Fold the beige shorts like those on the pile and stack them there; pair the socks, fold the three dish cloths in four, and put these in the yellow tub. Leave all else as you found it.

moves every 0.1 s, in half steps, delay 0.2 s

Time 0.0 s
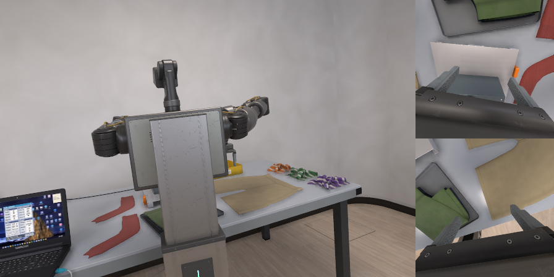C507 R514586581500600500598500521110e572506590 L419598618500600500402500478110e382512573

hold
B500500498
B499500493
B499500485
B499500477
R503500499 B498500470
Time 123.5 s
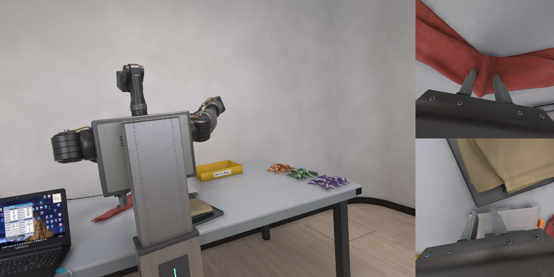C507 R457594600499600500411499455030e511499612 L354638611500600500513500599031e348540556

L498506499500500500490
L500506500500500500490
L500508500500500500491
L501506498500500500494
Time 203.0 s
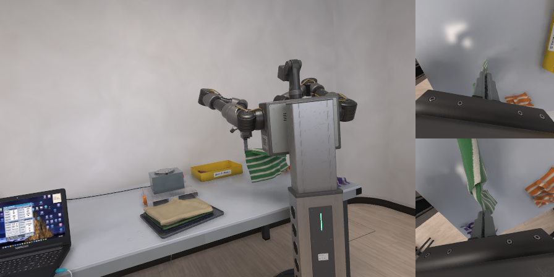C507 R616576645500600500501500600002e671484658 L556576646500600500500500600003e500483643

hold
hold
hold
hold
hold
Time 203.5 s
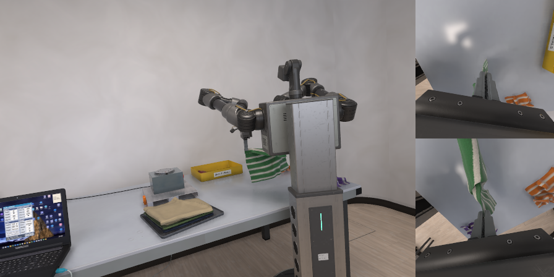C507 R616576645500600500501500600002e671484658 L556576646500600500500500600003e500483643

R498508499 L496500500
R496518498e492506503 L491500500
R495528497 L487502500
R492534498 L485504500
R490538498 L485504500502502501500
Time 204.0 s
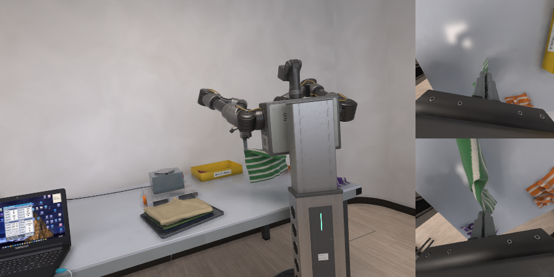C507 R616579645500600500501500600002e670485658 L555577646500600500500500600003e499483643

R490540498 L485502500
R491540496 L485502500
R491538496 L485502500
R495530497 L487502500
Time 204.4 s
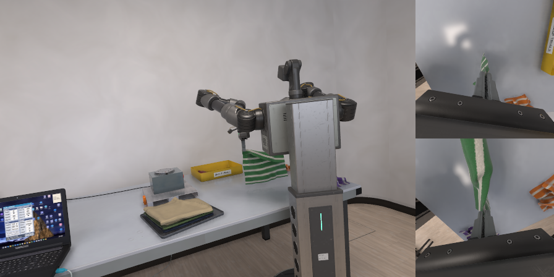C507 R614587645500600500501500600002e667490660 L551577646500600500501500600003e496484641

R496520498 L491502500
R498510499 L496500500
hold
hold
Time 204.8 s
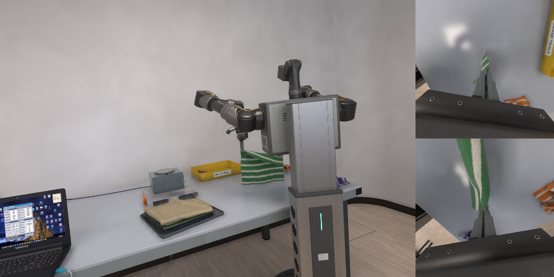C507 R612592644500600500501500600002e664495661 L549578646500600500501500600003e493485640

hold
hold
hold
hold
hold
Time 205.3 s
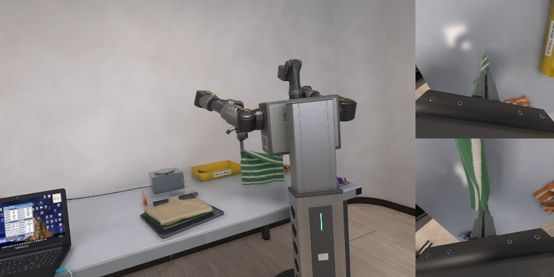C507 R612592644500600500501500600002e664495661 L549578646500600500501500600003e493485640

hold
hold
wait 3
R501506507 L501506507
R500514513 L500514513
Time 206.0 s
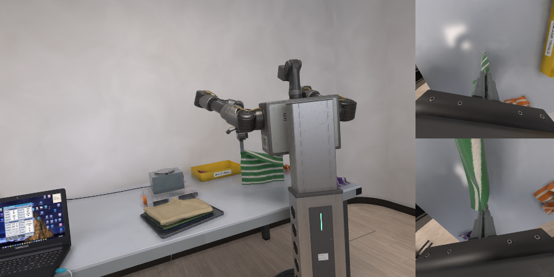C507 R612592644500600500501500600002e664495661 L549578646500600500501500600003e493485640

R501520522 L501522521
R502524529502498501500 L501524527
R501524536 L501524531501498498500
R502522534 L501522531
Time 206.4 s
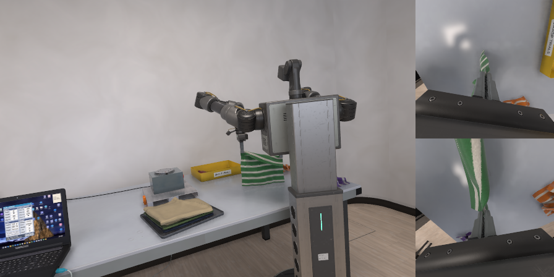C507 R612595648500600500501500600002e664497662 L549581649500600500501500600003e494487641

R501520536 L502520534
R500518538 L501520536500500500500
R500520538e501512503 L502518538
R500518538e499510502 L500518538
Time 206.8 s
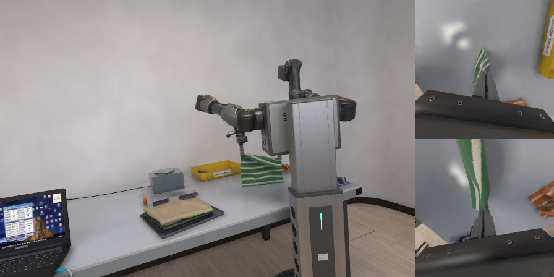C507 R612600655500600500500500600002e666501663 L549585656500600500501500600003e494492644

R501520536e501512503 L501518536
R500520533e503514503 L500522533
R501522531e501514503 L501524531
R501524531 L501526531
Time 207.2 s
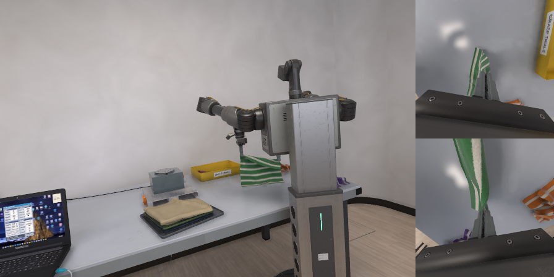C507 R612604662500600500500500600002e666504664 L549589663500600500501500600003e496495646

R501526531 L501528531e516512514
R500528529 L501528531e516510514
R500528529 L500528529e509520513
R501528527 L501530527e508526512
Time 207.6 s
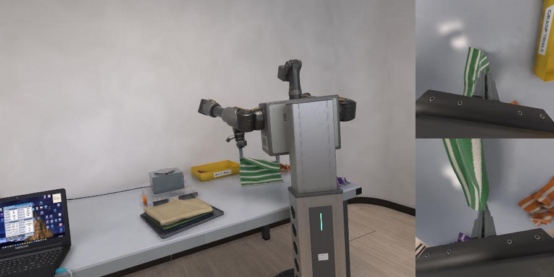C507 R613609669500600500500500600002e665508664 L549595670500600500501500600003e498499649

R502524525 L500530529e514520513
R501524522 L499530530e512520512
R501522521 L500528529
R500522520 L500528529
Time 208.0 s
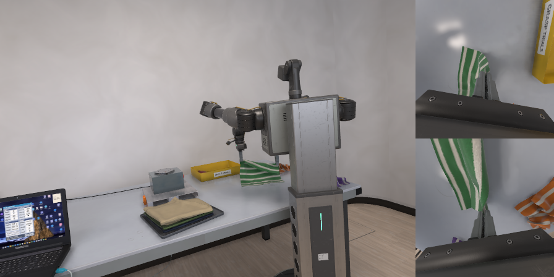C507 R613614674500600500500500600002e664512665 L549601676500600500501500600003e500503652

R500522520 L500528529
R501522518 L500530529
R501520516 L501530527
R500518513 L501528527
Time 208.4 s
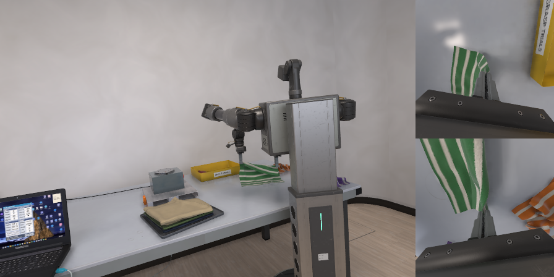C507 R613619678500600500500500600002e663516665 L549607682500600500501500600003e503507654

R499516511 L501524522
R499510506 L501516516
R500504504 L501508507
hold
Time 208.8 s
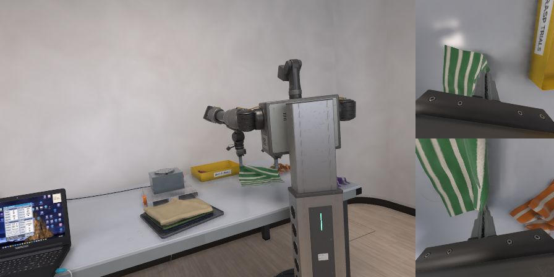C507 R613623681500600501500499600002e662519665 L549613687500600500501500600003e506512657

hold
hold
hold
hold
R501504503 L497508507
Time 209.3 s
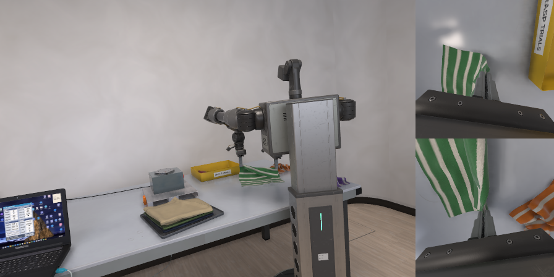C507 R613623681500600501500499600002e662519665 L549613687500600500501500600003e506512657

R502510505 L496516514
R501516507497500501500 L497524516
R502520510 L498526514
R503520508500502500500 L498522508
R503518503 L498516495
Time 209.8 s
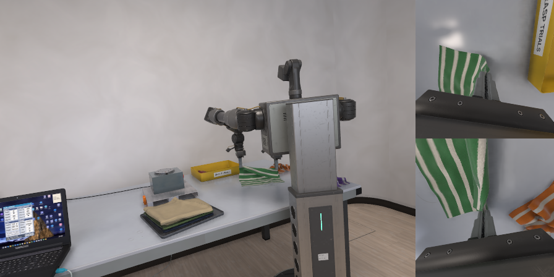C507 R613625682500600500500500600002e661521665 L549616689500600500501500600003e507514657

R503516499 L499508479
R503514499 L497506468e487496494
R503512499 L496506465
R503510499 L498508466
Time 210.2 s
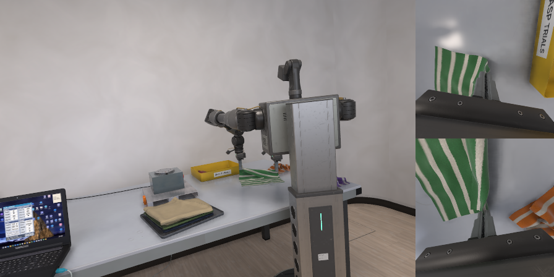C507 R613629683500600500501500600002e661524665 L548619689500600500501500600003e507517658

R502510496 L498510466
R501508498 L499508469
R502508496 L499510469
R502508496 L499510469
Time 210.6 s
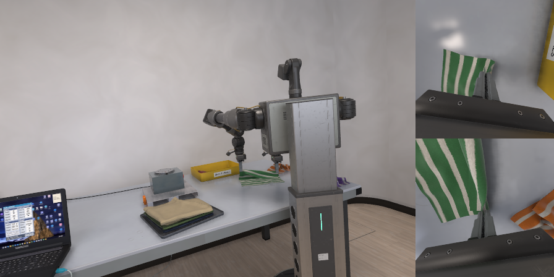C507 R614631683500600500501500600002e661526664 L548621682500600500501500600003e504517656

R502508496 L498512471499500502500
R502508496 L499514473
R501508494 L499518473
R501508494 L499520473
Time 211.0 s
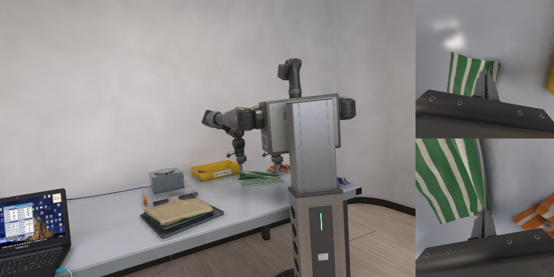C507 R614632682500600500501500600002e661527664 L548623676500600500501500600003e502518655

R502508492 L498524475
R502508492 L499526478
R502508492 L498526481
R501508494 L498528481e490534493
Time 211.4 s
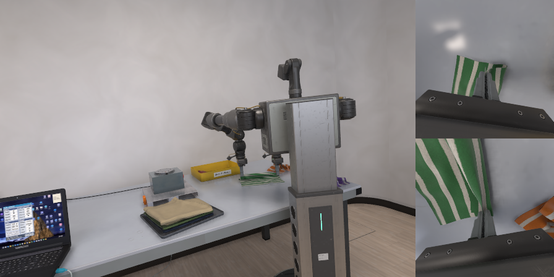C507 R614634681500600500501500600002e661528664 L548627670500600500501500600003e501522655

R501508494498500499500 L498528486e488534492
R501508494 L498530486e495530496
R501506494 L501522494e501520498
L501518494e503518499
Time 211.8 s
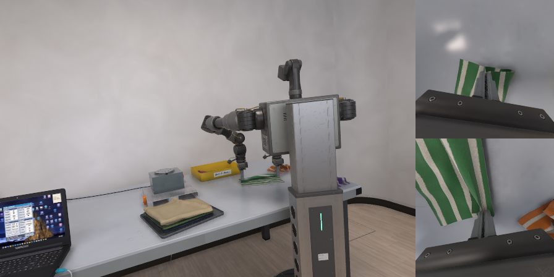C507 R614636680500600500501500600002e661529664 L547633667500600500501500600003e500528654

R501502498 L500510496e500506500
Le500506500
hold
hold
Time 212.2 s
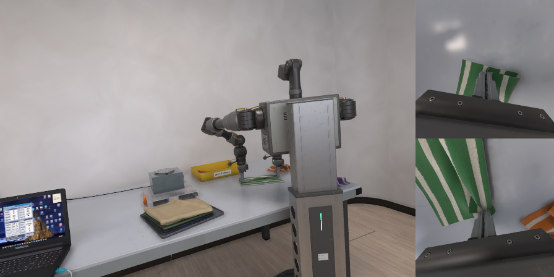C507 R614636679500600500501500600002e661530664 L547636665500600500501500600003e500531653

hold
hold
hold
L499502502
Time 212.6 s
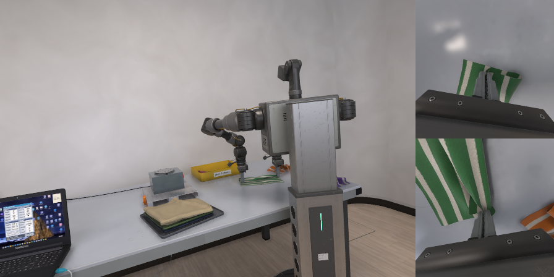C507 R614636679500600499501501600002e661530664 L547636666500600500501500600003e500531653

R501502498 L499502502
hold
hold
hold
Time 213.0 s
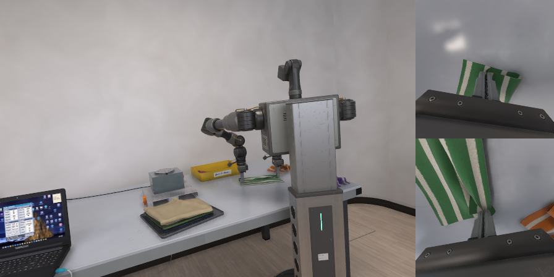C507 R614637679500600499501501600002e661530664 L547637666500600500501500600003e500531653

R500492500 L499494502
R500482500 L499486502
R500472500 L501478503
R498466499500498500500e502468501 L502474501
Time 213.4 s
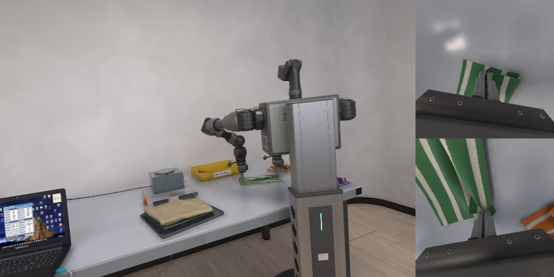C507 R614636679500600499501501600002e661530664 L547636666500600500501500600003e500531653

R498464499 L502474501
R497466497 L500476500
R497466492500500500500 L500478500
R499468488 L501482498
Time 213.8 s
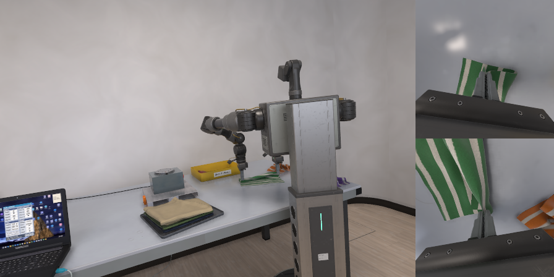C507 R614630679500600500501500600002e662525665 L547632666500600500501500600003e499528653

R501468483 L502486492
R500470476 L501486489
R500474471 L500488485
R500482467 L499490484
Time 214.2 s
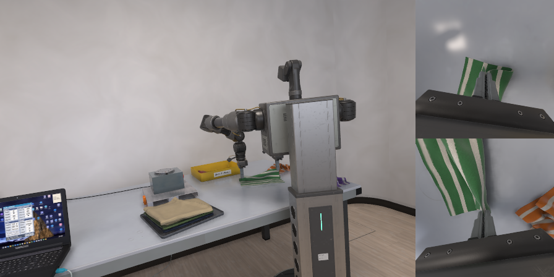C507 R614624676500600500501500600002e663520665 L547628666500600500501500600003e498525653

R501490465 L499496484
R500496467 L500500485e494494499
R500498467 L499504482e496496500
R499500464 L499504482
